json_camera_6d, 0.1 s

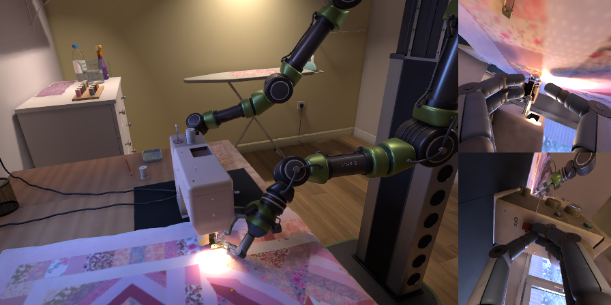R -118 53 984, 16 47 -87, 38 -84 -38, 0, tips 0 -2 144, 12 6 147, -12 6 147. L -15 215 716, -75 55 36, 7 61 -79, 28, tips 0 23 130, 12 -22 130, -12 -22 130. Camera 515, -4 -91 -40
{"right": {"position": [-0.118, 0.053, 0.984], "rotation": [0.910, 0.269, 0.314, 0.381, -0.842, -0.382], "gripper": 0.000, "thumb": [0.000, -0.002, 0.144], "index": [0.012, 0.006, 0.147], "middle": [-0.012, 0.006, 0.147]}, "left": {"position": [-0.015, 0.215, 0.716], "rotation": [0.658, 0.562, 0.501, 0.074, 0.614, -0.786], "gripper": 0.028, "thumb": [0.000, 0.023, 0.130], "index": [0.012, -0.022, 0.130], "middle": [-0.012, -0.022, 0.130]}}

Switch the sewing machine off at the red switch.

{"right": {"position": [-0.116, 0.063, 0.988], "rotation": [0.911, 0.267, 0.315, 0.379, -0.842, -0.383], "gripper": 0.000, "thumb": [0.000, 0.003, 0.141], "index": [0.012, -0.001, 0.144], "middle": [-0.012, -0.001, 0.144]}, "left": {"position": [-0.015, 0.216, 0.715], "rotation": [0.658, 0.562, 0.501, 0.074, 0.614, -0.786], "gripper": 0.027, "thumb": [0.000, 0.023, 0.130], "index": [0.012, -0.021, 0.130], "middle": [-0.012, -0.021, 0.130]}}
